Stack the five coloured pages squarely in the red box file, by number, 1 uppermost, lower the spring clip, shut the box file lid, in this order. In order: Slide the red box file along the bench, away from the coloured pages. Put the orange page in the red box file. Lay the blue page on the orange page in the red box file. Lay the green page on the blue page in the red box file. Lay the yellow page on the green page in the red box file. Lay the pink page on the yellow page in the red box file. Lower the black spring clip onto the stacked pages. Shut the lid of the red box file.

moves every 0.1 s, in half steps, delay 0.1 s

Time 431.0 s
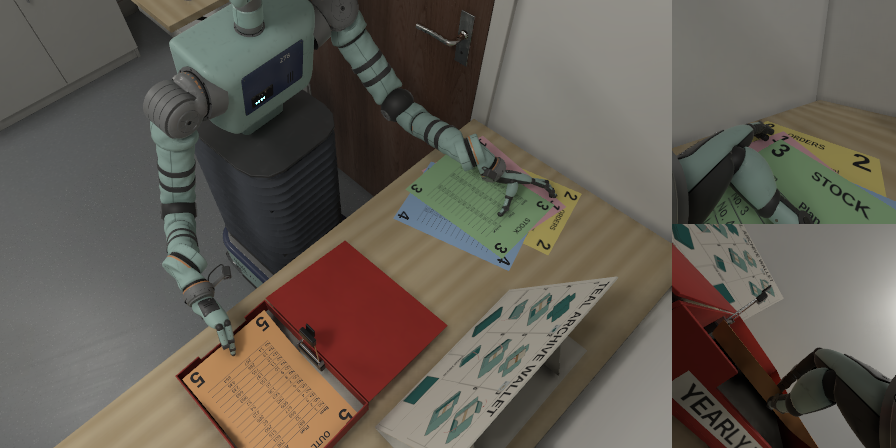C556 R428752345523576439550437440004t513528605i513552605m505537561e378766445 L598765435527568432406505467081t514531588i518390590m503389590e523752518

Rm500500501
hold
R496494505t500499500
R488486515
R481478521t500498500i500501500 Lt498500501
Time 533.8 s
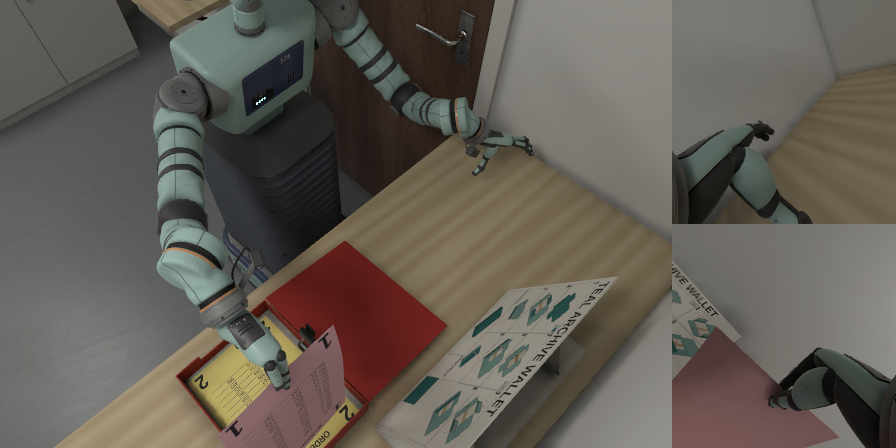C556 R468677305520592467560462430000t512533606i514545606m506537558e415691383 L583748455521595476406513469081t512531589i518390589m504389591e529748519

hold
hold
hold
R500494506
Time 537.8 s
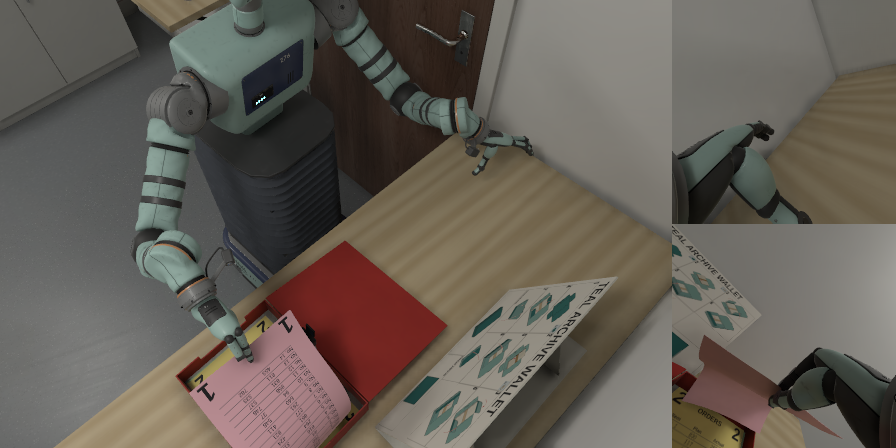C556 R444712329532586461549449429000t512533606i514545606m506537558e380736399 L583748455521595476406513469081t512531589i518390589m504389591e529748519

R445572558495500496500
R452580552494500493500
R458584548494500493500
R465584540494500493500
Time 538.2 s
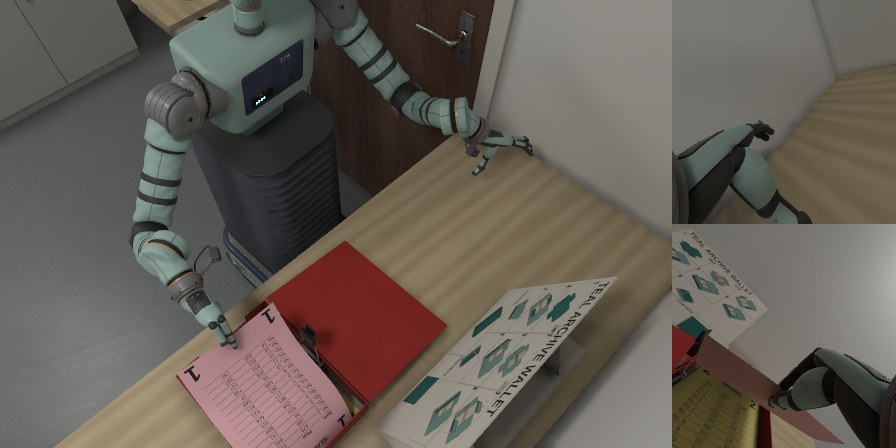C556 R434729341536583456547444432000t512533606i514545606m506537558e370752419 L583748455521595476406513469081t512531589i518390589m504389591e529748519

R471582531494500493500e489548590
R478576524493498495500e496536576
R485566516495500496500
R492552510497500497500
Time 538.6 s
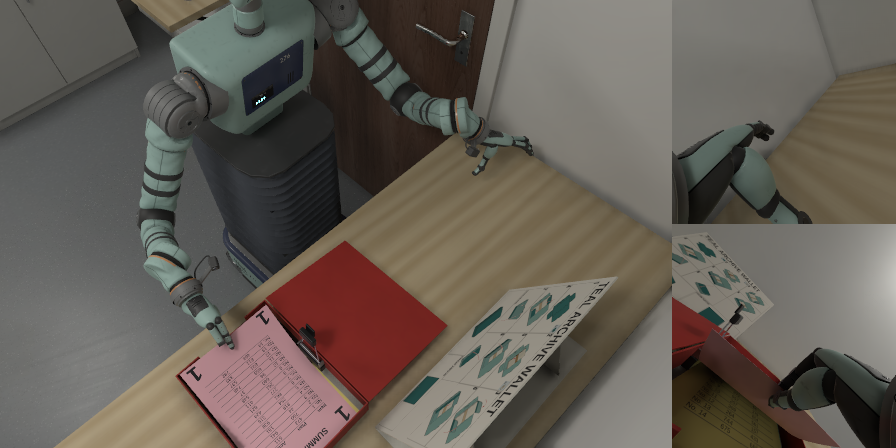C556 R429746345539579453544439435000t512533606i514545606m506537558e368760437 L583748455521595476406513469081t512531589i518390589m504389591e529748518

R495540509
R496522505498500499500
hold
hold
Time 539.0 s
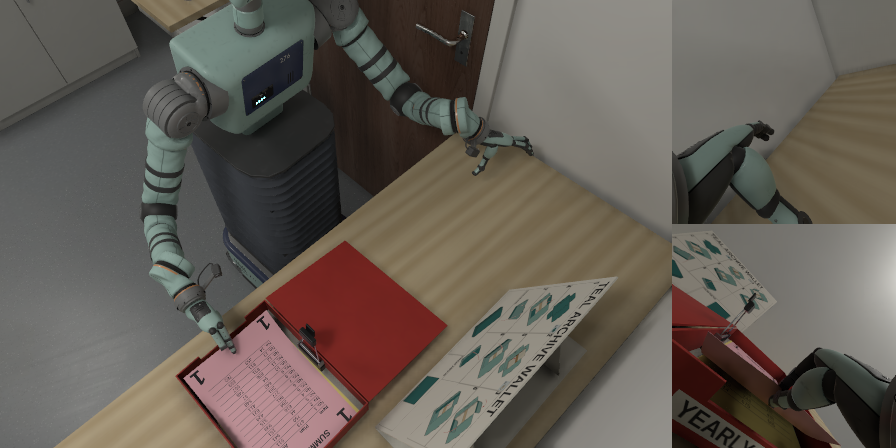C556 R428753346540578452544437435000t512533606i514545606m506537558e367761441 L583748455521595476406513469081t512531589i518390589m504389591e529748519

hold
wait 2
R502496501
hold
hold
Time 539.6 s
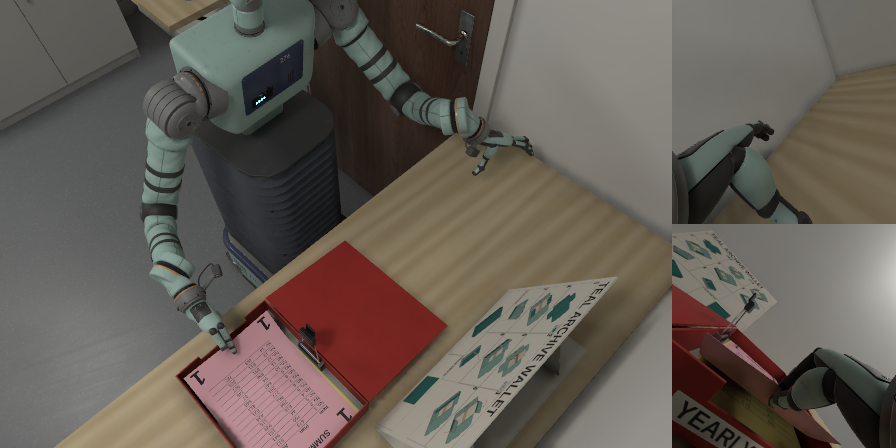C556 R428752346540578452544437435000t512533606i514545606m506537558e367761441 L583748455521595476406513469081t512531589i518390589m504389591e529748519

R499496502
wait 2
R499496502t501506498i501495498m500500501
Rt501498499i500502499m500500503
Rt500493499i499507499m500500504
Rt500492499i499508500
hold
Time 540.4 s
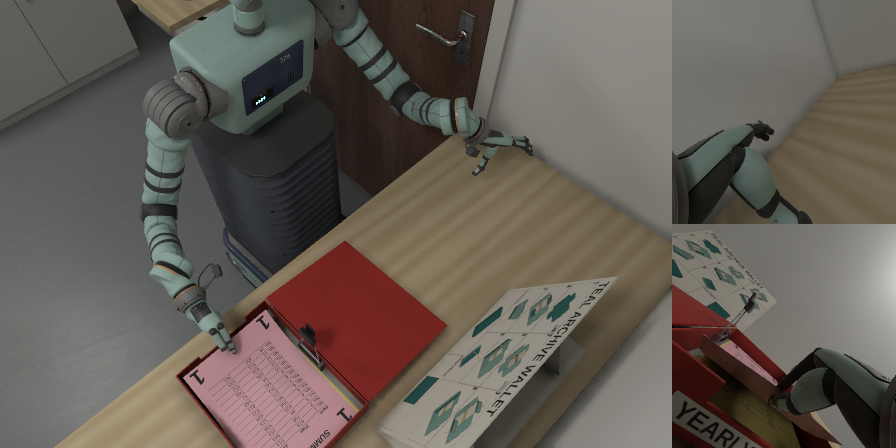C556 R428752346540578452544437435000t513531605i514547605m506536560e367761440 L583748455521595476406513469081t512531589i518390589m504389591e529748519

Ri500503500m500500501
hold
R499496504
R491490512
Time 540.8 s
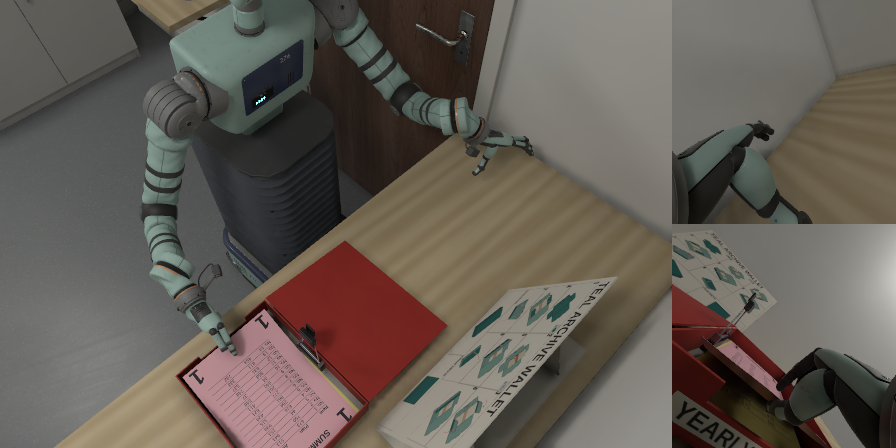C556 R428752346540578452544437435007t512525604i513553605m506537562e367761441 L583748455521595476406513469081t512531589i518390589m504389591e529748519

R482482519t500498500i499502500
R479474522
R481468522t501497500i500503500
R483460521t500497500i500503500
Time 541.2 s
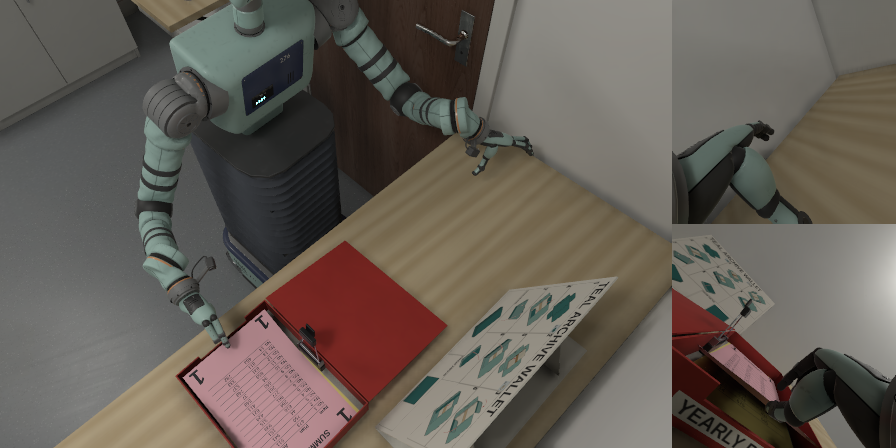C556 R424748350540578452544437435010t512523604i513555605m506537562e363759443 L583748455521595476406513469081t512531589i518390589m504389591e529748519

R485452518
R488456515t500497500i500503500e489490489
R491466512t500498500e495494492
R495480507
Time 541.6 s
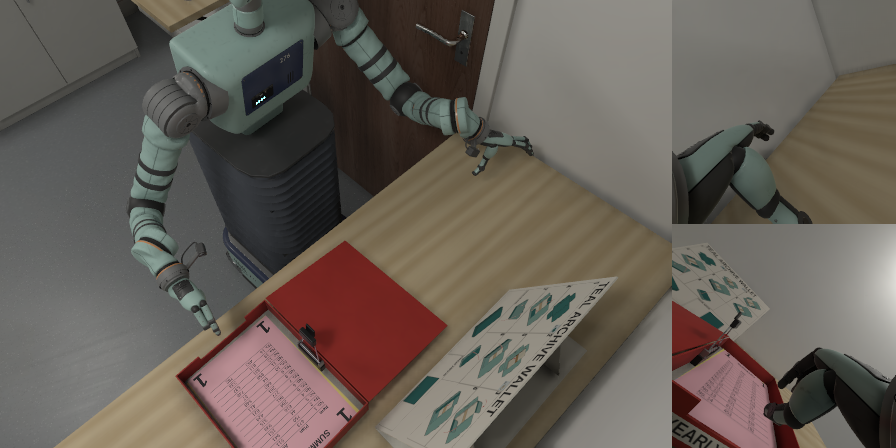C556 R421740353540578452544437435014t512521604i513558605m506537562e360758442 L583748455521595476406513469081t512531589i518390589m504389591e529748519

hold
hold
hold
R516492502500494500500i500499500
R538484502501486503500t500502500i500498500
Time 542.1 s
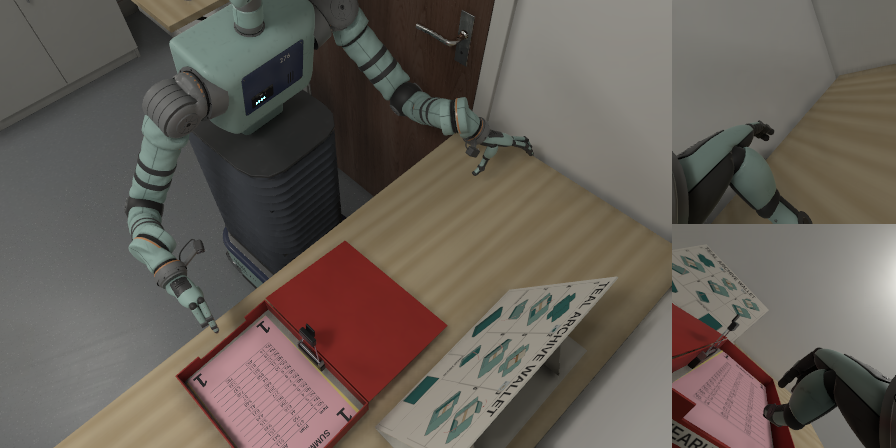C556 R421739353540578452544437435015t512520604i513559605m506537562e359757441 L583748455521595476406513469081t512531589i518390589m504389591e529748519

R558478501502478505500t500505499i500497499m500500499
R575472501502472505500t500502500i500499500m499500500
R580470503502468505500t500502500i500498500
R580470505500468504500t500502500i500497500m500500498e521470429
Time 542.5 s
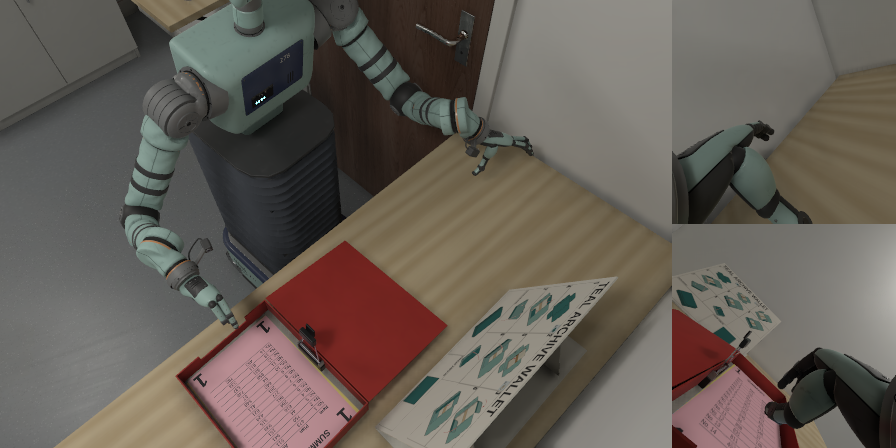C556 R436734353546580461557440444011t512523604i513557605m505537562e360751426 L583748455521595476406513469081t512531589i518390589m504389591e529748519

R583472509497480501500t500499500i500500501m500500501e547492445
R590472511493496495500t500503499i500497499m500500499
R595476515491506490500t500501500i500499500m500500501
R595484515489508489500t500502500i500497499
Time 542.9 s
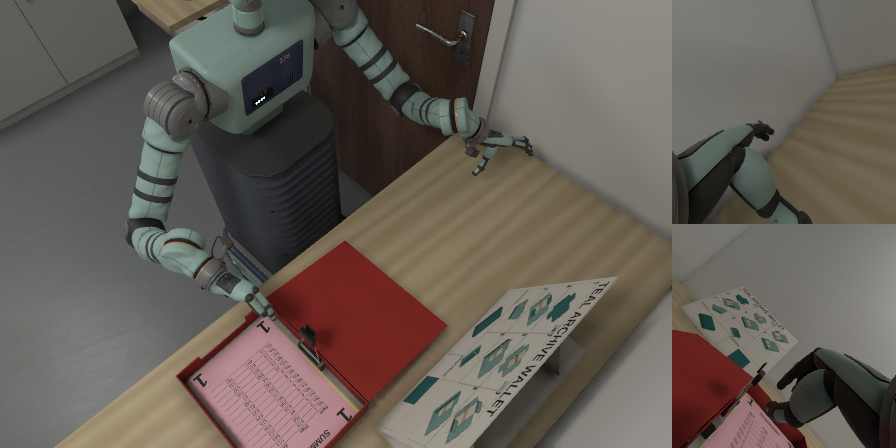C556 R455729355550579464562439452008t513524604i513554605m505536561e374752417 L583748455521595476406513469081t512531589i518390589m504389591e529748519

R588504504487508489500t500502500i500497500m500500499
R576522493489508489500t500502500m500500501
R551528490494506493500t500502500m500501500
R530524490497504497500t500500501i500500501m500500501
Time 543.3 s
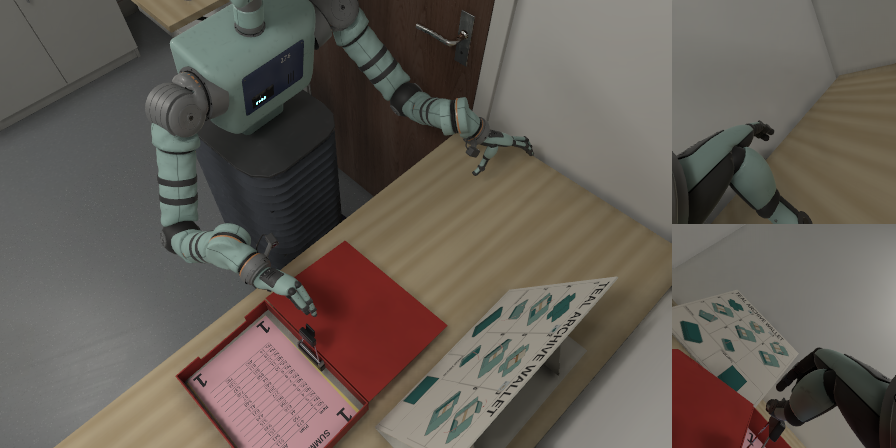C556 R472730355553572456555431453005t513526604i513552605m505536561e388758420 L583748455521595476406513469081t512531589i518390589m504389591e529748519

R511512494t500501500i500499500
Rt500503499i500496499m500500498
R499498502498500499500t500501500i499500500m500500501
R499496502t500499500i500501500m500500501
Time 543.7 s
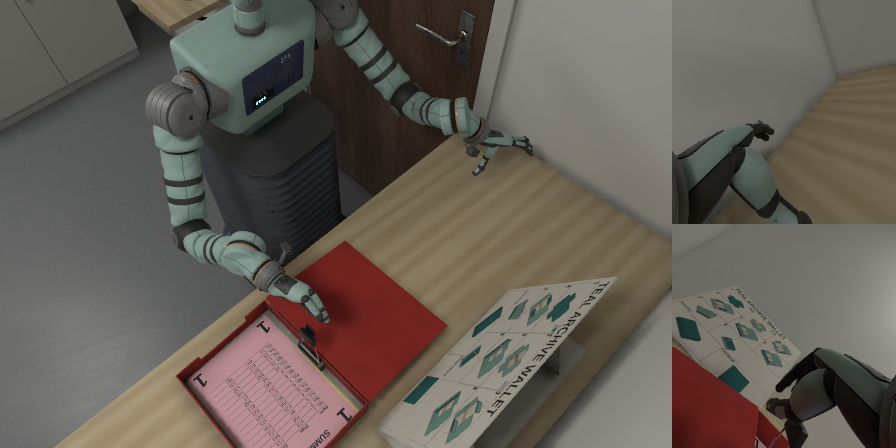C556 R476734353553571454553430453003t513528604i513550605m505537562e392759422 L583748455521595476406513469081t512531589i518390589m504389591e529748519

hold
Ri500501500
hold
R497496501
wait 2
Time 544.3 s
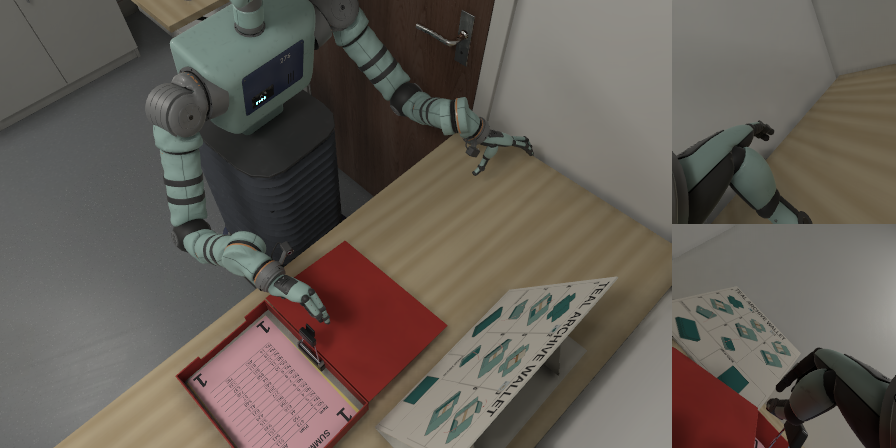C556 R476734353553571453553429454005t513527604i513552605m505537563e392759422 L583748455521595476406513469081t512531589i518390589m504389591e529748519

hold
R486494492
R475492482
R471492476
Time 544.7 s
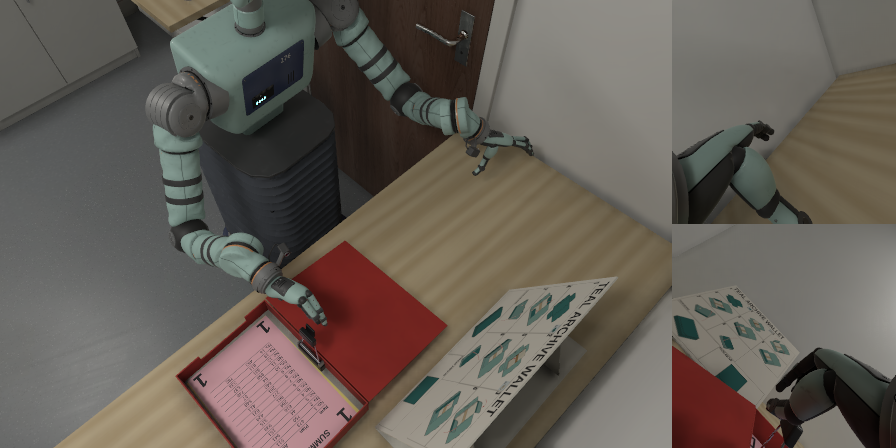C556 R474734351553571453553429454005t513527604i513552605m505537563e391759421 L583748455521595476406513469081t512531589i518390589m504389591e529748519

R470492473e482488485
R468494472
R467498470
R465504469t499503499i500497499m500500498
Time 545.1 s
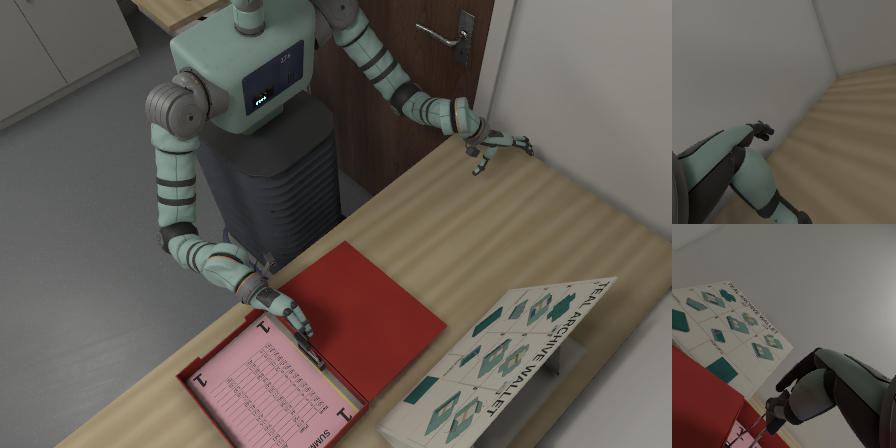C556 R467733344553571453553429454004t514527604i513552605m505537563e384755417 L583748455521595476406513469081t512531589i518390589m504389591e529748519

R462510466m500500497
R459520463
R461526463t499501500m500500497
R468526472
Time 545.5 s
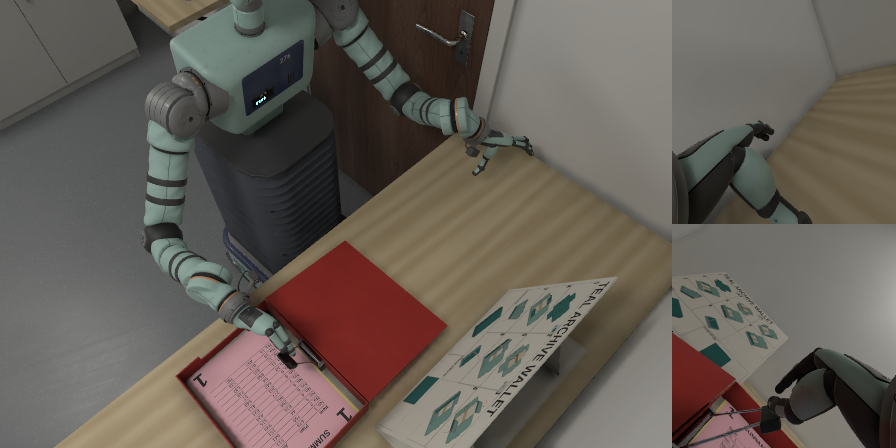C556 R459737337553571453553429454001t513529603i513549604m505537560e377752415 L583748455521595476406513469081t512531589i518390589m504389591e529748519

R477520482m500500498
R488510491t500498501i500502501m500500504
Rt500497501i500503501m500500502
Rm500500502
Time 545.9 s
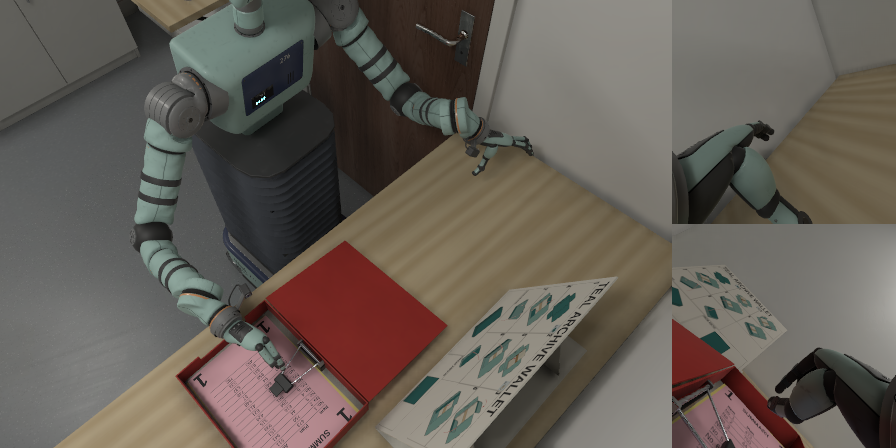C556 R455741333553571453553429454002t513529604i513550605m505537560e372749414 L583748455521595476406513469081t512531589i518390589m504389591e529748519

Rm500500502
hold
hold
R500496504
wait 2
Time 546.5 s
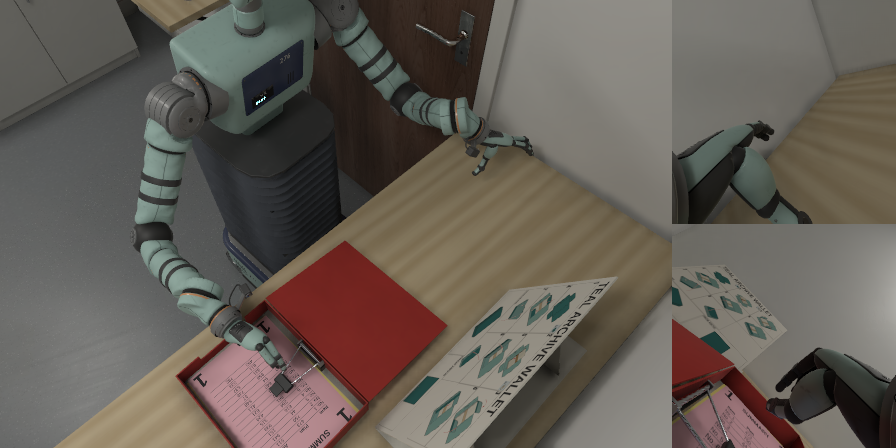C556 R455741333553571453553429454004t513527604i513551605m505537562e372750415 L583748455521595476406513469081t512531589i518390589m504389591e529748519

R501496503
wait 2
R505492521497500497500t500499500i500501500
R509488542494500493500t500498500i499503500
R515486566489500489500t500498500
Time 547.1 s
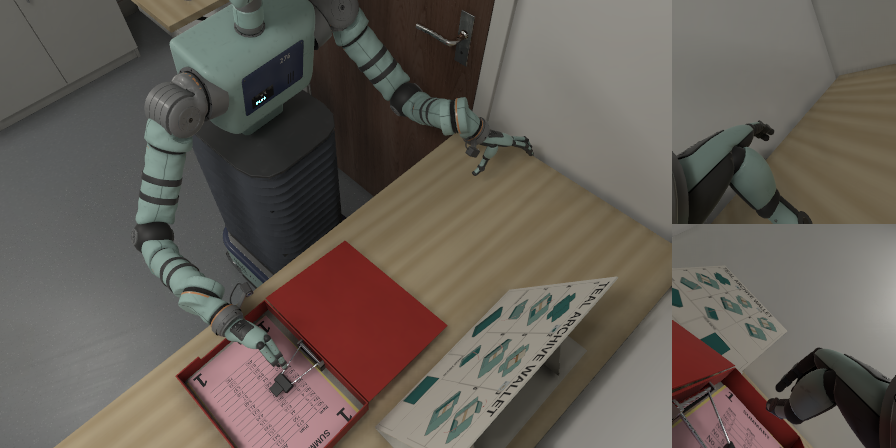C556 R456741336554569452552428455005t513527604i513552605m505537563e373752418 L583748455521595476406513469081t512531589i518390589m504389591e529748519

R518488586486498486500t500497500i499503500e519550572
R514488598489496485500
R508492602494496483500t500497500i500503500
R501498601505492481500t500497500
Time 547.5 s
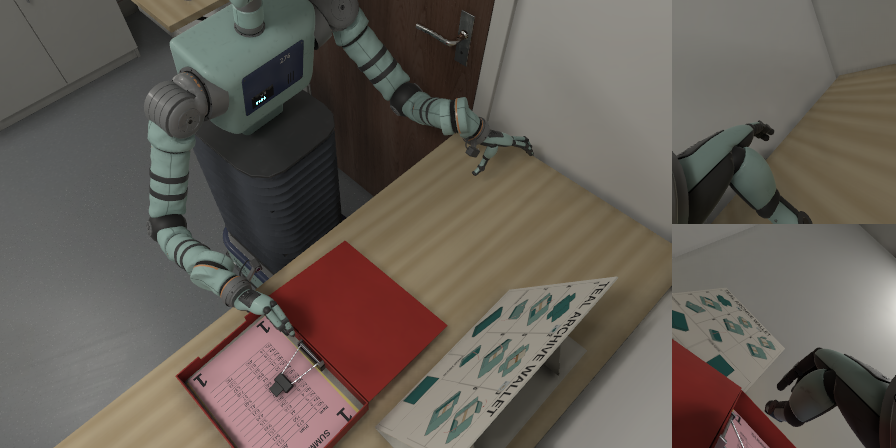C556 R459738351560560448546420461009t513524604i513555605m505537563e375760431 L583748455521595476406513469081t512531589i518390589m504389591e529748519

R496502599514488480500t500497500i500503500
R489506599519486478500t500497500i500503500
R485510599521486478500t500497500i500503500
R484516597521486478500t500497500i500503500
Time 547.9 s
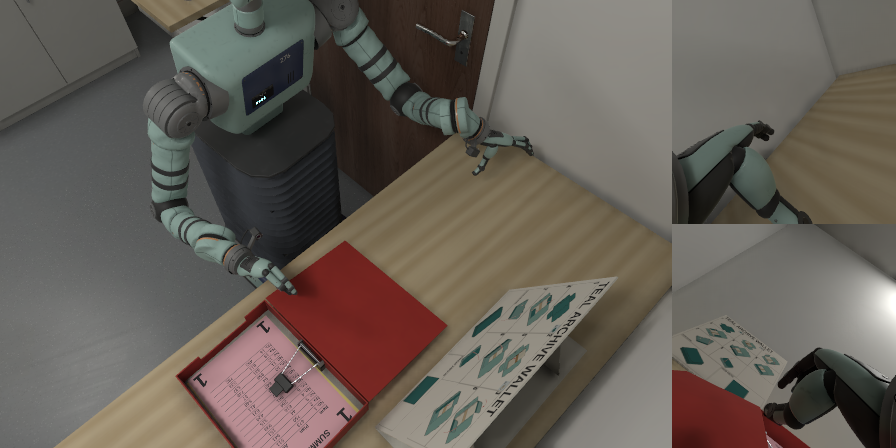C556 R458739376574553459535418455015t513520604i513558605m505537563e368764453 L583748455521595476406513469081t512531589i518390589m504389591e529748518

R486526591519486479500t500497500i500503500
R494548571514490486500t500497500i500503500
R503564546509494493500t500497500
R506560524
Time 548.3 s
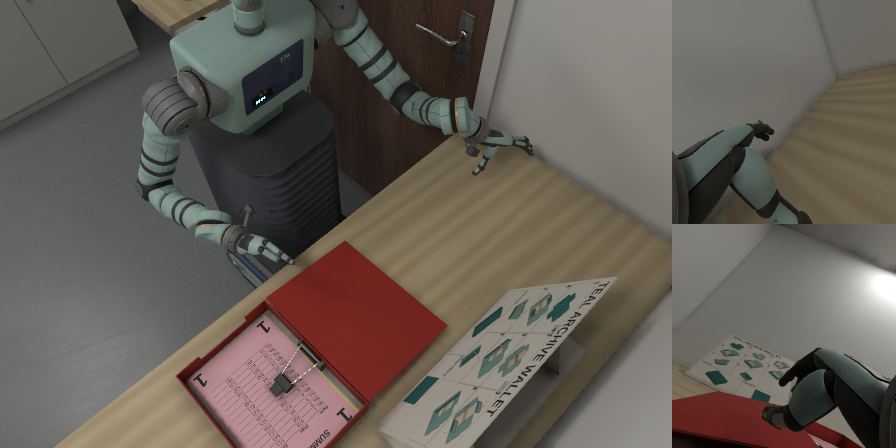C556 R456745392582548470528419448019t512517604i513562605m505537563e359760463 L583748455521595476406513469081t512531589i518390589m504389591e529748519

R505542508i500501500
R503520503500498500500
hold
hold
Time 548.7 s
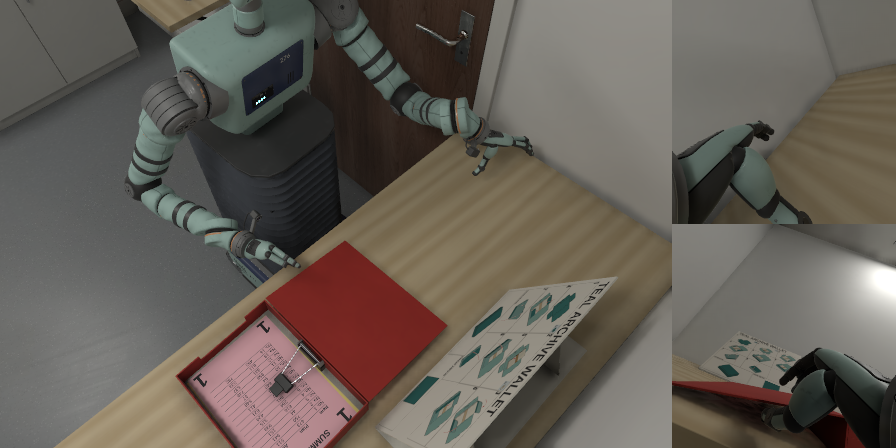C556 R458755395584547472528420447022t512515604i513563605m505537563e354757460 L583748455521595476406513469081t512531589i518390589m504389591e529748518

hold
R513500490
R525504475
R529504469
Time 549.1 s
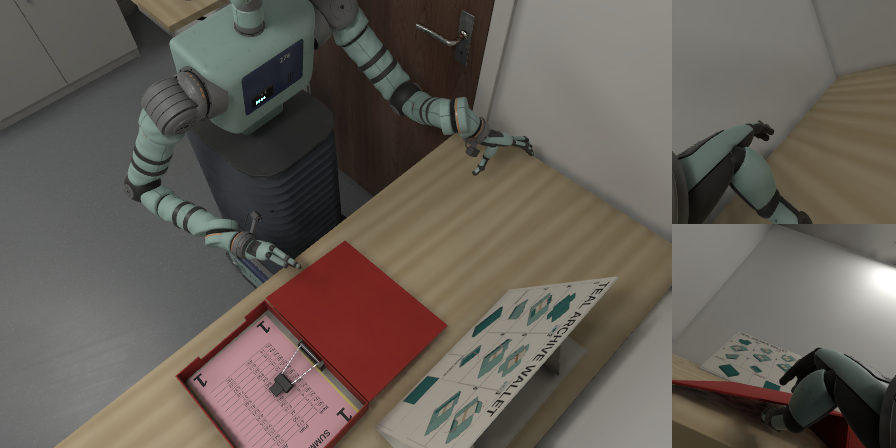C556 R460756394584547472528420448022t512515604i513563605m505537563e357759458 L583748455521595476406513469081t512531589i518390589m504389591e529748519

R529500470t500501500
R523484479505502498500t500504500i500496500m500500498
R515466489511504498500t500502500i500498500m499500500
R506450496514504497500t500503500i500497500m500500499e578532548
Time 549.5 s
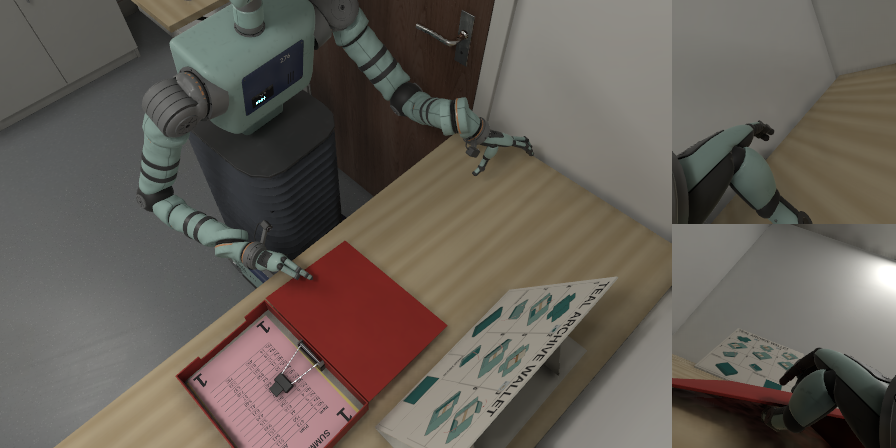C556 R465755388584547473527420446021t512516604i513562605m505537562e363762455 L583748455521595476406513469081t512531589i518390589m504389591e529748519

R499438497517506496500t501504500m500500498e575524540
R488428491523508496500t500505500i500497500m500500497e560516511
R476420480528510494500t501505499e539510477
R462420466533512493500t500505499i500497499m500500498e512502442
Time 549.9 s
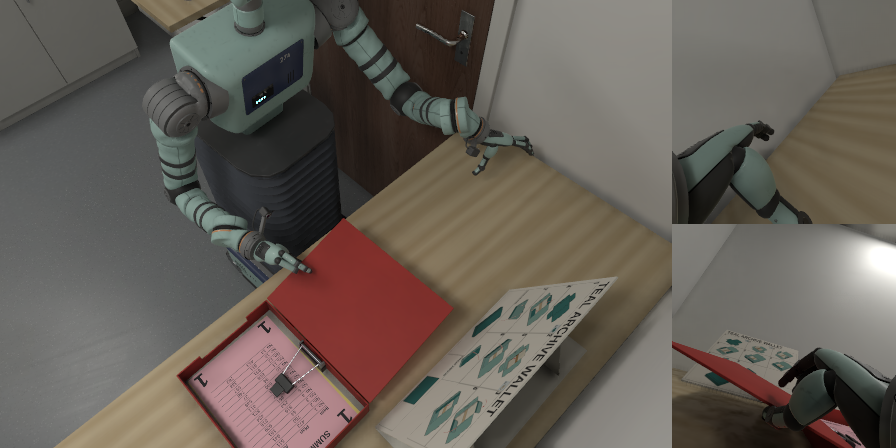C556 R464741386584549477522430432017t512519604i513559605m505537559e380768460 L583748455521595476406513469081t512531589i518390589m504389591e529748519

R452426453535514492500t501500500i500501500m500500503e488492416
R444444446533514492500m500499503e480486419
R441466443531514493500t501495501i500505501e480484436
R448490447527512496500t500495500m500500502e482484459
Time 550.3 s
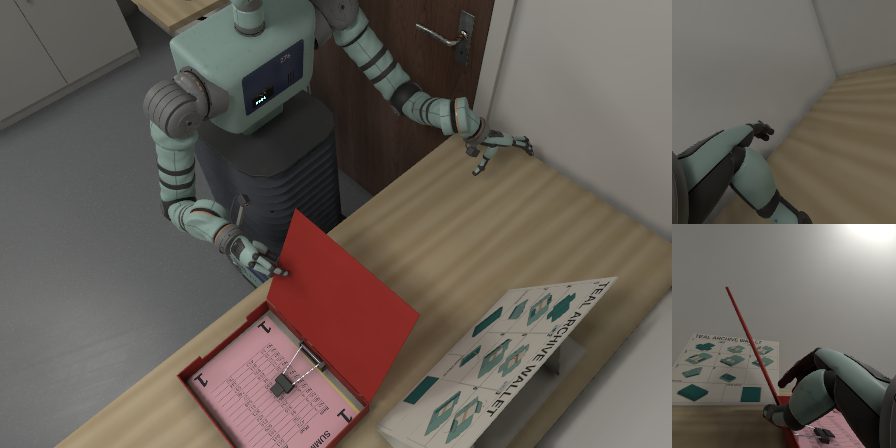C556 R455728377584550481513446417016t513519604i513559605m505536561e377766447 L583748455521595476406513469081t512531589i518390589m504389591e529748519

R454508458525510497500m500501501
R450522470525510497500t499495500i499504500
R441528479524510499500t500499500i500502500
R437530491523510501500t500496500i500505500
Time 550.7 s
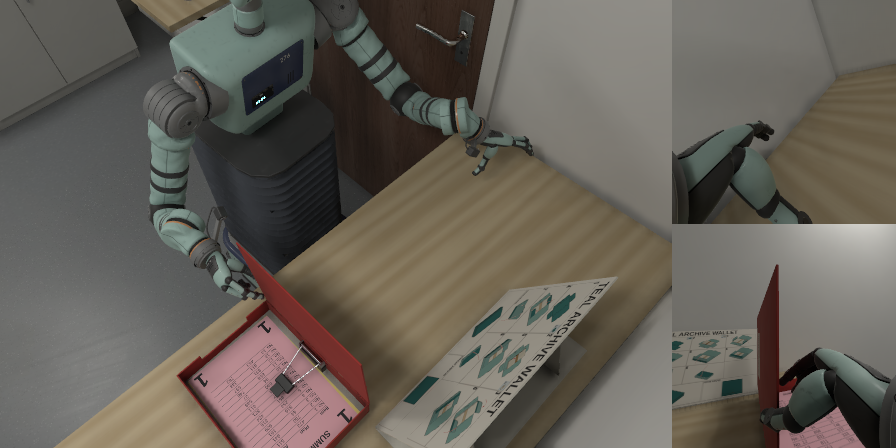C556 R442730366585551485504467406025t513513605i513564606m505537562e368762442 L583748455521595476406513469081t512531589i518390589m504389591e529748519

R437534497523510502500t500499500i500502500
R447540492525510503500t500494500i500506500
R464544488524510505500t500498500i500502500
R476550489523510507500t500494500i500507500e503502503
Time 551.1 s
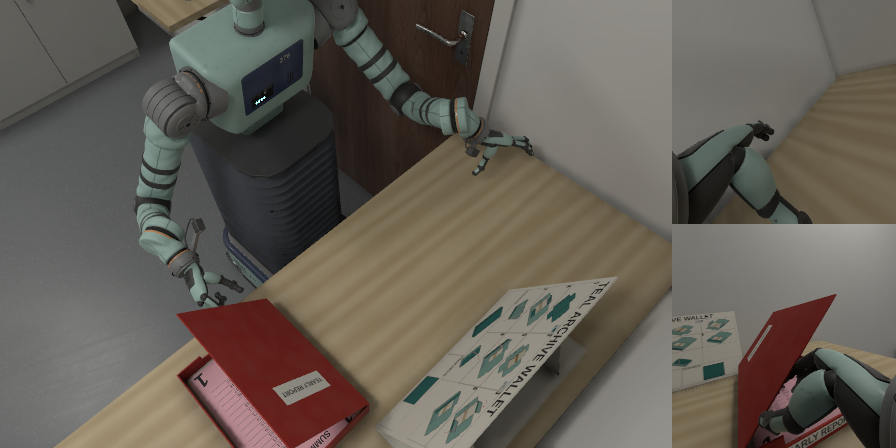C556 R431738365583554488498483402029t513511605i513568606m505537562e362760445 L583748455521595476406513469081t512531589i518390589m504389591e529748519

R484552492521510506500t500497500i500504499e509506504
R491544496517510507500t500495500i500507499
R495536502512508507500
R498528506511506504500i501504500
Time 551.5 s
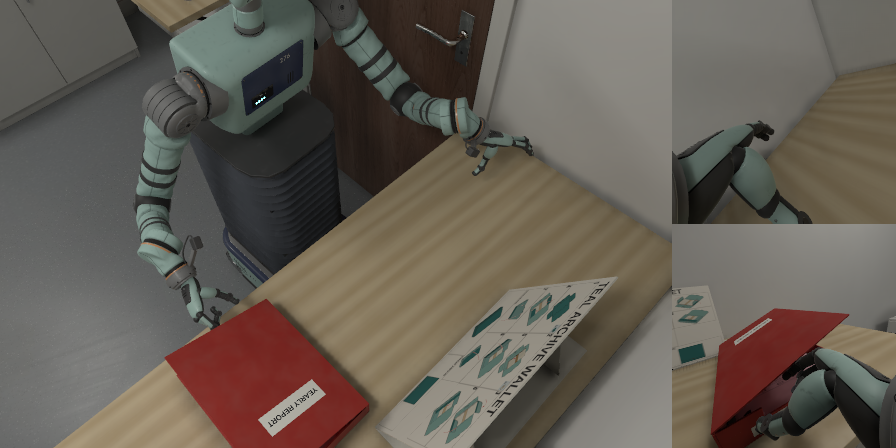C556 R426751362579560491490499401038t513505605i512576605m505537562e363760447 L583748455521595476406513469081t512531589i518390589m504389591e529748518

R498522506509504504500
R499510504i501500500
hold
R499498502i501499500
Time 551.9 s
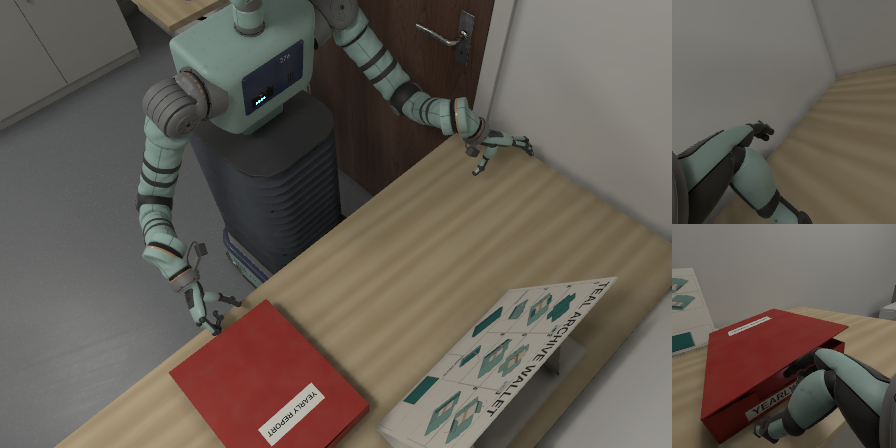C556 R426755363578562493487504401041t513503605i513578605m505537562e363761448 L583748455521595476406513469081t512531589i518390589m504389591e529748518

Ri501498501
R499496504
R490494513
R478492524i500498500
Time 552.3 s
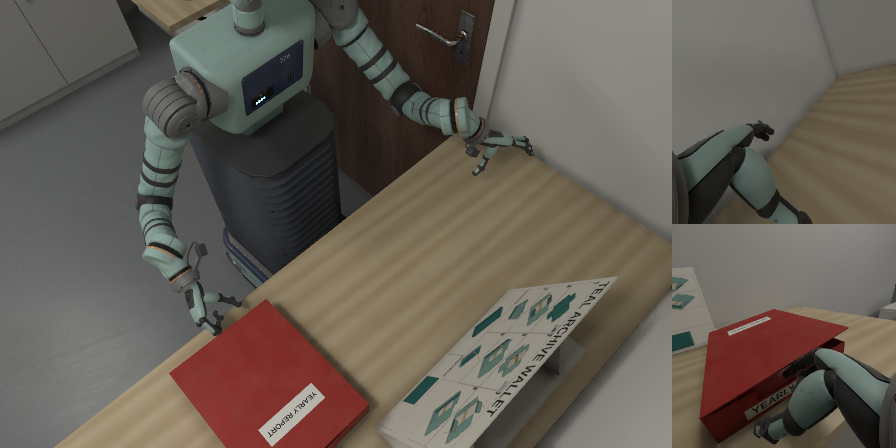C556 R425755363578562493487504401041t513503605i513576606m505537562e362761449 L583748455521595476406513469081t512531589i518390589m504389591e529748518

R471490525500500500500t500503500i500496500m500500498
R468486522500502500500m500500497
R462468509502512501500t500499500i499502500m500500501
R455450493503520499500t500497500m500500502
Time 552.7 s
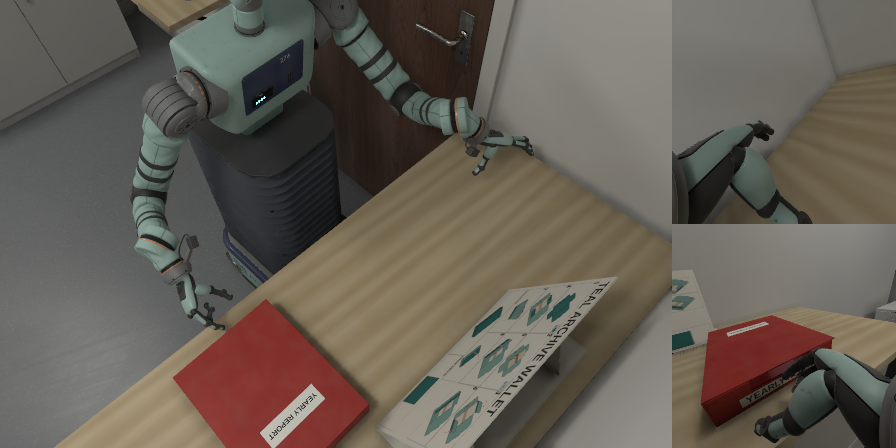C556 R419753368578562491485505401037t513505605i513573606m505537560e357758454 L583748455521595476406513469081t512531589i518390589m504389591e529748519

R450438485503524499500e484486475
R450436480503526499500
R461448485503522499500
R473464492502514501500
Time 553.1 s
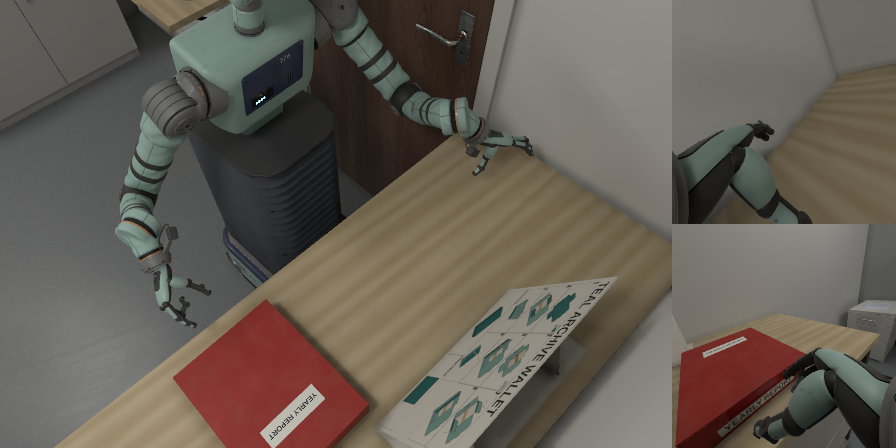C556 R409742364576562480469507405041t513503605i512576606m505537563e353755449 L583748455521595476406513469081t512531589i518390589m504389591e529748518

R486480497500508500500
hold
hold
hold
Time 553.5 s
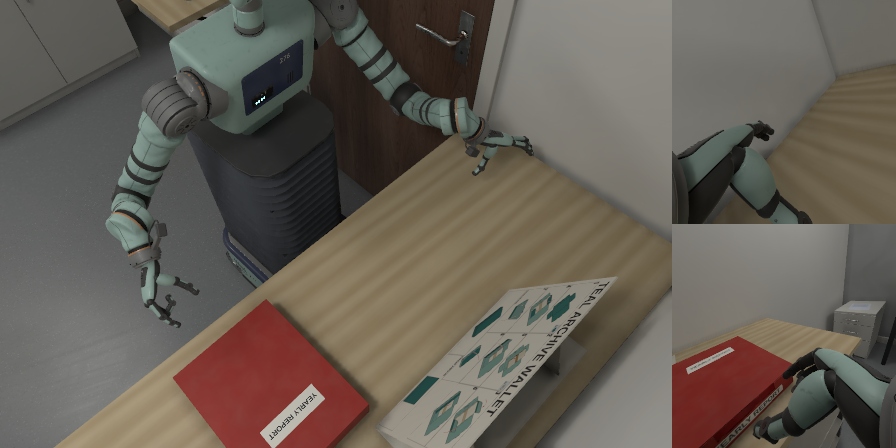C556 R406737362574562475462508408041t513502605i512576606m505537563e351753447 L583748455521595476406513469081t512531589i518390589m504389591e529748518

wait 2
R497498501
hold
R499498502
hold
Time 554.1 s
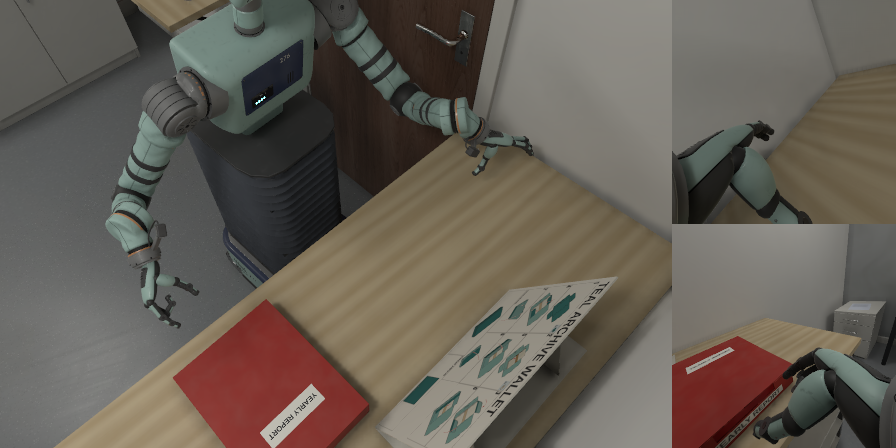C556 R405738362574562475463508408041t513502605i512576606m505537563e351753447 L583748455521595476406513469081t512531589i518390589m504389591e529748518

hold
hold
hold
hold
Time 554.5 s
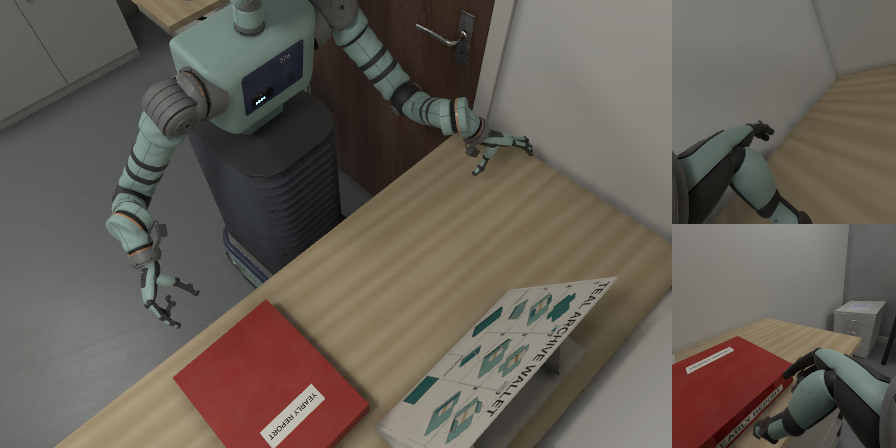C556 R405738362574562475463508408041t513502605i512576606m505537563e351753447 L583748455521595476406513469081t512531589i518390589m504389591e529748518

hold
hold
hold
hold
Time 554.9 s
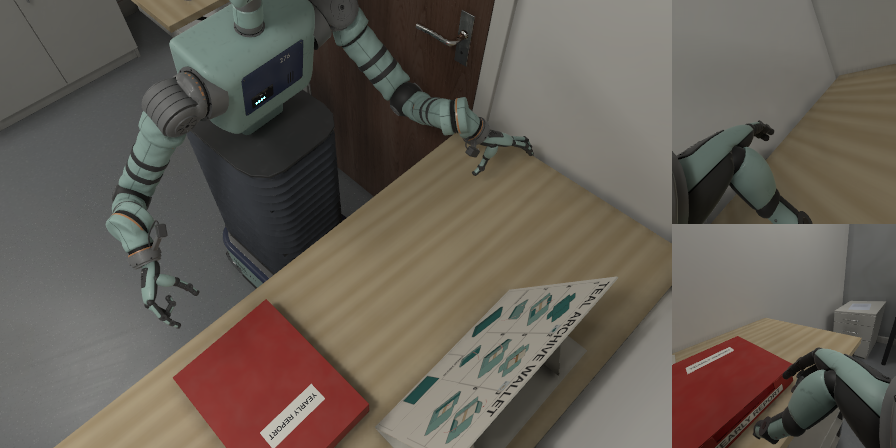C556 R405738362574562475463508408041t513502605i512576606m505537563e351753447 L583748455521595476406513469081t512531589i518390589m504389591e529748518

done
